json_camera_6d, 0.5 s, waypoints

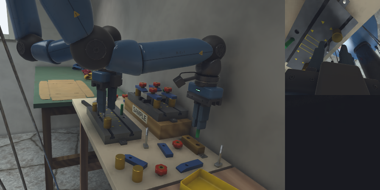R 173 88 626, -8 96 27, 46 27 -84, 10. L -121 40 694, -8 96 27, -57 18 -80, 35. Base. Camera 1046, 8 -96 -27
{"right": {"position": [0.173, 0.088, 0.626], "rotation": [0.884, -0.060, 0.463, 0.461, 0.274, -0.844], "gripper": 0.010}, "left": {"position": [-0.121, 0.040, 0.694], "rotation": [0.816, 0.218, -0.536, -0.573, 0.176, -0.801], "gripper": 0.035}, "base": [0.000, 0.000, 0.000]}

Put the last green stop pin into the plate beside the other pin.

{"right": {"position": [0.069, 0.040, 0.663], "rotation": [0.620, -0.161, 0.768, 0.780, 0.229, -0.582], "gripper": 0.000}, "left": {"position": [-0.174, -0.016, 0.798], "rotation": [0.724, 0.247, -0.644, -0.684, 0.141, -0.716], "gripper": 0.029}, "base": [0.000, 0.000, 0.000]}
